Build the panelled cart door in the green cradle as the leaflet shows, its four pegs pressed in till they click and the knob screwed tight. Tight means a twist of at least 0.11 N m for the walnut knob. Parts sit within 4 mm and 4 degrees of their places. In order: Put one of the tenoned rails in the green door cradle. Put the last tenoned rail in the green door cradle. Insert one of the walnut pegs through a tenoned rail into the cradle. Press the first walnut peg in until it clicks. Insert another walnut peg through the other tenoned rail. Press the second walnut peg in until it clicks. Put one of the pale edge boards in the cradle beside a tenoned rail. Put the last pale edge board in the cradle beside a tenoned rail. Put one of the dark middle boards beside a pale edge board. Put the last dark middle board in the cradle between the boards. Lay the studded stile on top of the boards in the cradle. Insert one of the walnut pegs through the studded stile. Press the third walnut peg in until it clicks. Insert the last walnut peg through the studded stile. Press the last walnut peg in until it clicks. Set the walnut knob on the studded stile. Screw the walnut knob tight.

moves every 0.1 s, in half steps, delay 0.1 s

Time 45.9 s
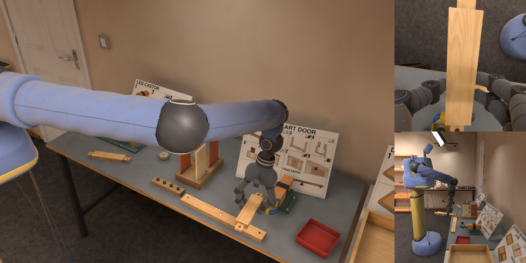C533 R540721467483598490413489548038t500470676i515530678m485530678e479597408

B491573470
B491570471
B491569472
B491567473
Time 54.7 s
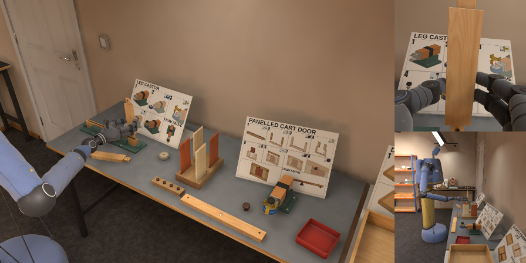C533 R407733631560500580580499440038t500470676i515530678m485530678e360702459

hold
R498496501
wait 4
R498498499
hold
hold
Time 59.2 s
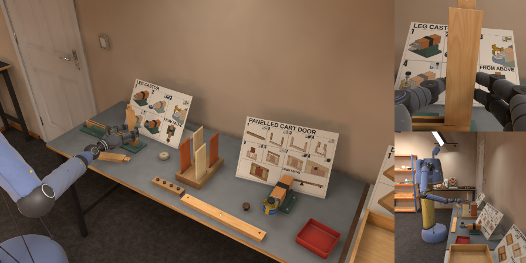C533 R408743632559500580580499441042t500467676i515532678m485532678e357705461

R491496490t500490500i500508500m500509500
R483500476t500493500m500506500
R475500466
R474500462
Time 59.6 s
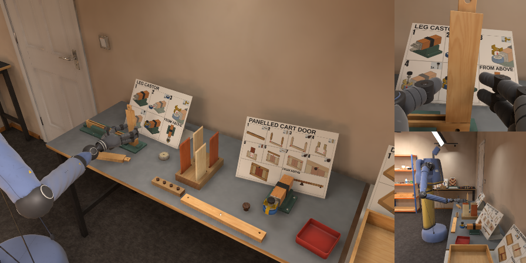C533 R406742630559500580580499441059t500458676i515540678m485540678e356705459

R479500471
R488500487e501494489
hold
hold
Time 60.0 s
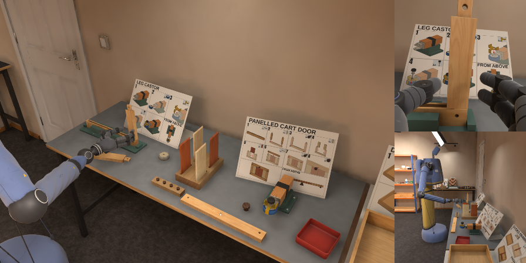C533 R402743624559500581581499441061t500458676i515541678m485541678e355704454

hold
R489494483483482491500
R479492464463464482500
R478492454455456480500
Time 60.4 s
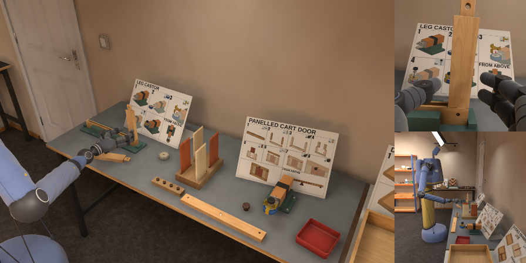C533 R401743623556502583583494444061t500458676i515541678m485541678e357700451

R474496460455454480500
R471494471452452479500e569376452
R470494484452452479500e567386474
R470494496453454481500e564404498
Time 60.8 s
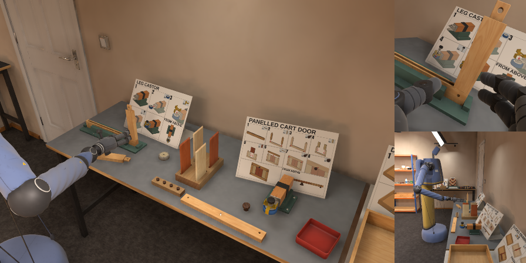C533 R396743615530525592592467478061t500458676i515541678m485541678e371676437

R465496510453454481500
R463496523453452481500
R463496530451452481500
R462496534450452479500
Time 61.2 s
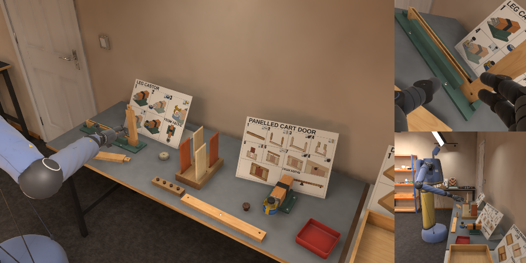C533 R389743617508551586586453520061t500457676i515541678m485541678e383661441

R463496536450454479500e579450621
R468496539450454479500
R476496540450454479500
R487496539450456479500
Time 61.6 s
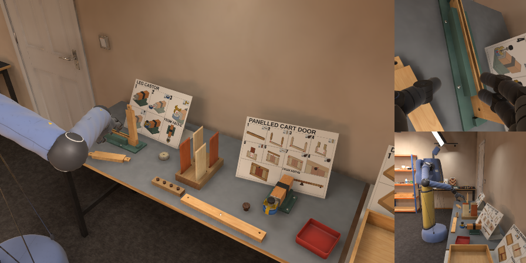C533 R381744624493576564565455561061t500457676i515541678m485541678e398652464

R495492541452458479500
R506494542453460481500
R514494542455462480500e523454685
R516492541456462479500
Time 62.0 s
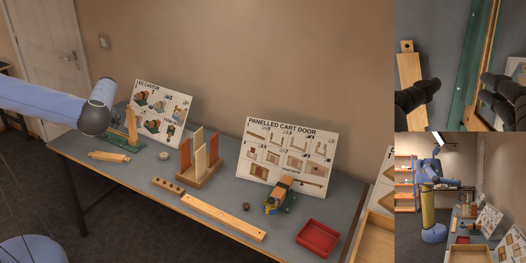C533 R380745631490594534536472589061t500457676i515541678m485541678e409642499

R518494541456462479500
R518494539461466482500
R509494524476480488500
R500494508
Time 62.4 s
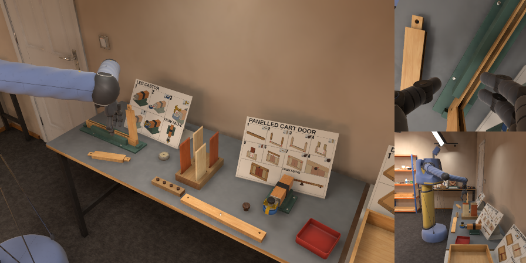C533 R385744639498600505509495600061t500457676i515541678m485541678e409633533

R498496499497498497500
hold
R496500493e501492504
R492510459498508501500t500505500i500496500m500496500e512466478
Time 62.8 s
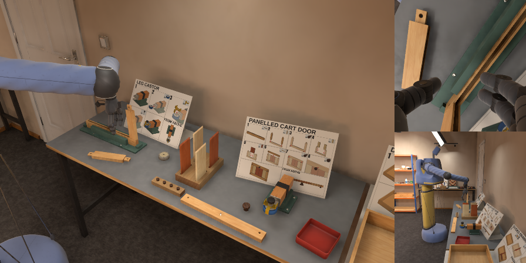C533 R385744639500600501505499600061t500457676i515541678m485541678e409632539

R489518422500514500500t500502500i500497500m500497500e520450448
R490520401500516500500t500507499i500495499m500495499e518468428
R488520397500516500500t500499500i500499500m500499500e513500415
R489522399500516500500t500499500e507518410
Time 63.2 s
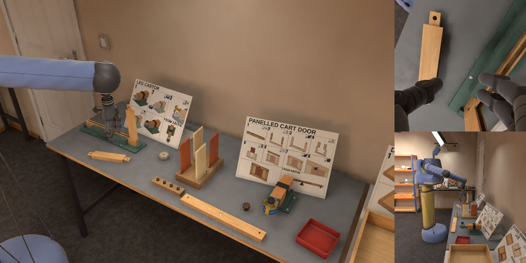C533 R384748626500600500513500599055t500461676i515538678m485538678e412624530

R488522410498516501500m500501501e504516422
R493512448
hold
hold
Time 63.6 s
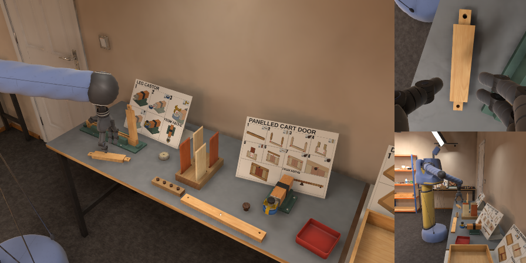C533 R382752608500600500523500597055t500460676i515538678m485538678e413626515

hold
R499518498
R499540498
R499552498500502500500
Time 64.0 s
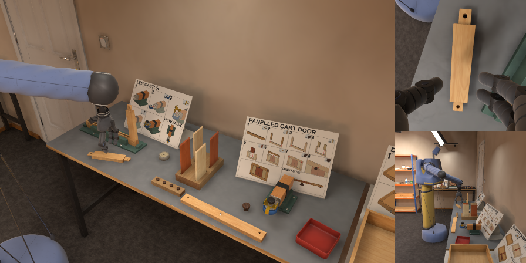C533 R382754608500600499523501597055t500460676i515538678m485538678e413627515

R501550502
R501550502
R500546500e494526500
R498528501e498512499
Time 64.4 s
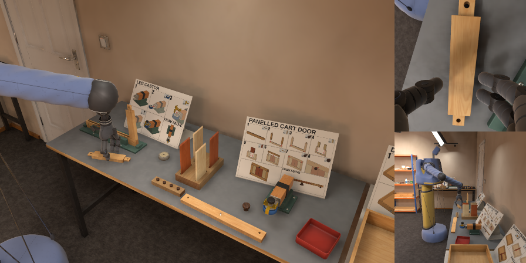C533 R383765608500600499524501597055t500460676i515538678m485538678e411635516

hold
Rm500501500
hold
R498498501
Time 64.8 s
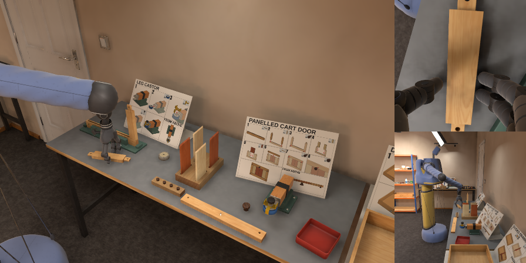C533 R383769608500600500524500597055t500460676i515538678m485538678e411636516

Rm500502500
hold
R499500502
hold
R498498501
hold
Ri500501500
Rt500504500i500496500m500496500
Rm500495500
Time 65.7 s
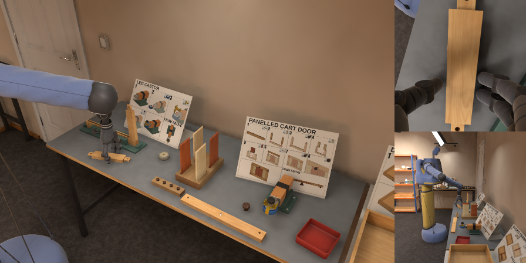C533 R383769608500600500524500597055t500460676i515538678m485539678e411636516

Rt500504500i500495500
Rt500504500i500495500m500495500
Rt500504500i500495500m500495500
Rt500504500i500496500
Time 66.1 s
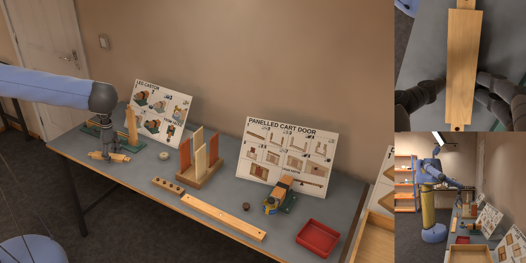C533 R383769608500600500524500597046t500465676i515533678m485534678e411636516

Rt500504500i500501500m500495500
Ri500497499m500497499
Rt500512497i500490498m500491498
Rt500520493i500483495m500484495
Rt500522492i500482495m500483495
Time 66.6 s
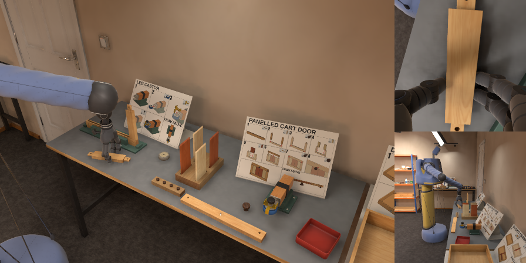C533 R383769608500600499524500597040t500468677i515531678m485531678e411636516

Rt500523492i500482495m500482495
hold
hold
R494468502502502501500
R486440502507506502500
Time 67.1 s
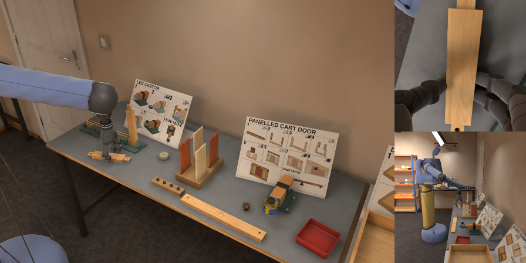C533 R383769608500600499524501597038t500469676i515530677m485530677e411635515

R462428507521518508500
R435436513536532515500
R422440517545540518500e487520364
R419442524547542519500
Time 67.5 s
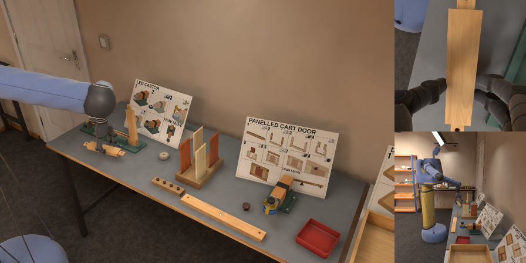C533 R376757610496599514537488592038t500469676i515530677m485530677e411634502

R423446537549540519500
R431450548549540519500
R436454558550540521500e455568405
R438456566550540521500e452578422
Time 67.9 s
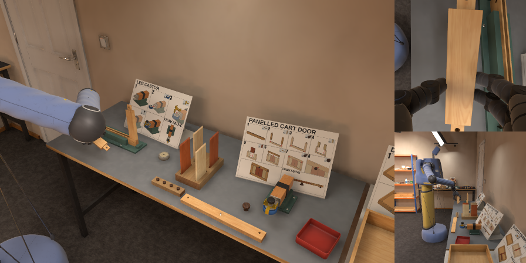C533 R360745618493587548564467569038t500469676i515530677m485529677e406643479

R441458569549540519500e447588441
R445462568549538517500e441600455
R451464567546538516500e435608469
R452470562544536514500e429616485
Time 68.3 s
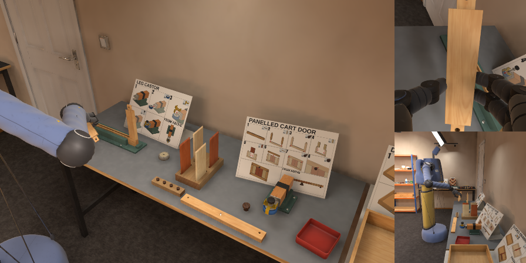C533 R349736633500566575585460535038t500469676i515529677m485529677e397660470

R456472563542534515500
R461478566542534515500
R464482569541536513500
R467488572543536512500e389644556
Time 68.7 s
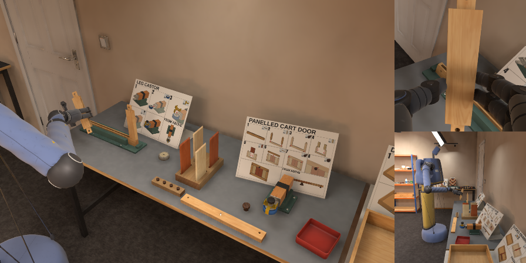C533 R341729647514544589594465503038t500469676i515529677m485529677e382684472

R471494577543538512500e382636574
R476496580541538513500
R478500581539536513500
R479504579537536514500e371600600
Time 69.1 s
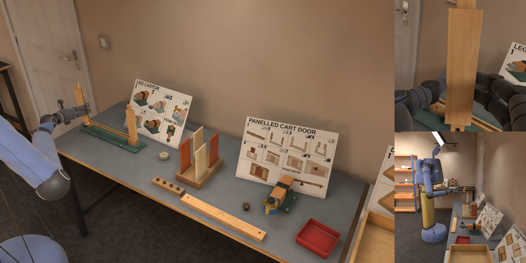C533 R336727663533520592593479471038t500469676i515530677m485529677e359712487

R483518570534532511500e379580598
R484534559528528509500e393560584
R488530537518518505500
R492512515
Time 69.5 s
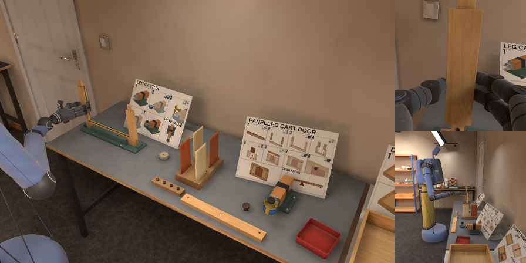C533 R334731677551503586586497449038t500469676i515529677m485529677e336728506

hold
hold
hold
hold
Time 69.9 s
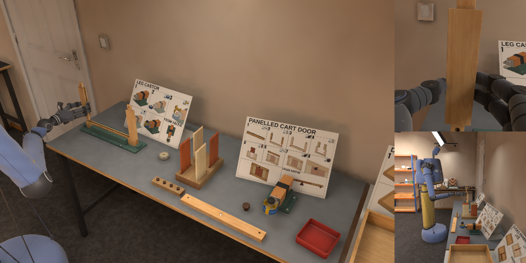C533 R333732679554500584584500446038t500469676i515530677m485529677e331730509

R497500503
R497500503
hold
hold
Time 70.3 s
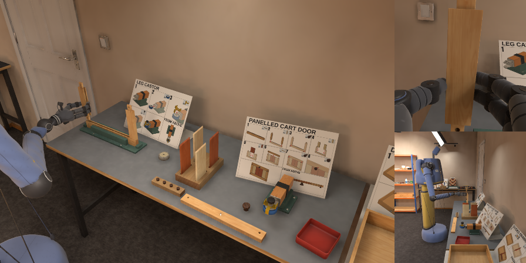C533 R333732679554500584584500446038t500469676i515529677m485529677e331730509

hold
R499502502500498500500
R503504503500496500500
R506506505500494500500
R503506503
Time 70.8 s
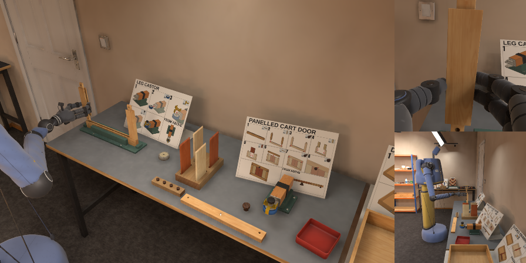C533 R334733680553500585585500447038t500469676i515530677m485529677e332730509

R499508502
R496510501
R496508501
R496508501
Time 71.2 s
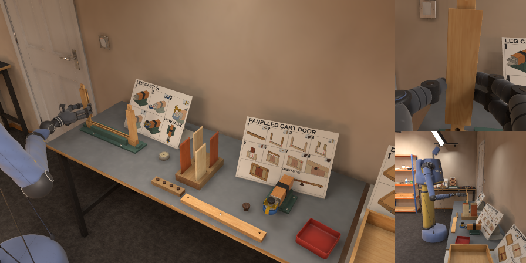C533 R334736680552500586586500448038t500469676i515529677m485529677e333729508

R498508501
R497508503
R495508504
R494508502
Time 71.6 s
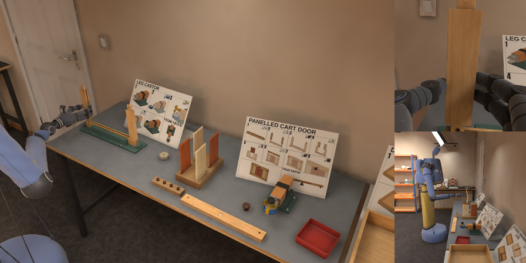C533 R334738680552500586586500448038t500469676i515530677m485529677e332730508

R498508501
R498508501e507498502
R498510501
R498510501
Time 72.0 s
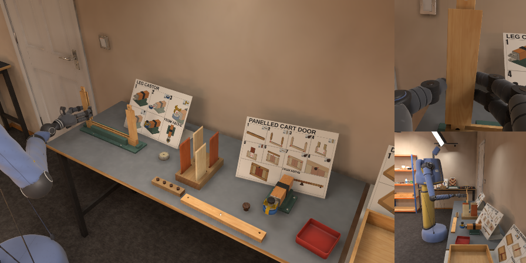C533 R334740680552500586586500448038t500469676i515530677m485529677e332730508

R498510501
R498510501
R498510501
R498508501
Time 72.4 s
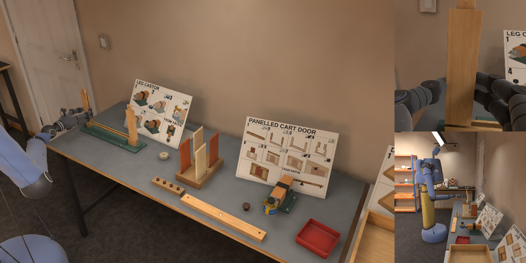C533 R334743680552500586586500448038t500469676i515530677m485529677e332730508

R498508501
R498508501
R498498501
hold
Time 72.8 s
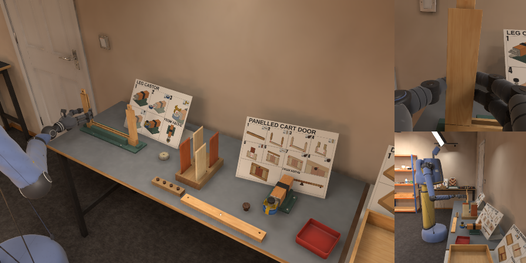C533 R334743680552500586586500448038t500469676i515530677m485529677e331730508

hold
hold
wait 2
Rt500521493i500484496m500485496
R496496501t500509497i500493498m500493498
